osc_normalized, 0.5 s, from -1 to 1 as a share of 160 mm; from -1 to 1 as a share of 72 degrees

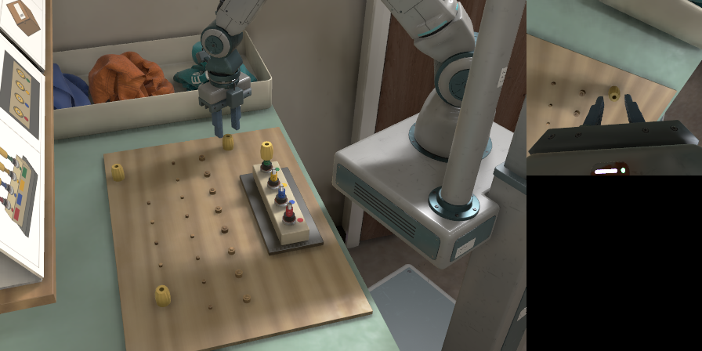R 439 295 64, -1 0 -100, 8 -100 0, 37. Base. Camera -543 916 867, 63 -46 -63, -59 -81 0

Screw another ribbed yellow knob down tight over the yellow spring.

[0.002, -0.004, -0.146, 0.000, -0.001, 0.008, 0.32, 0.000, 0.000, 0.000]
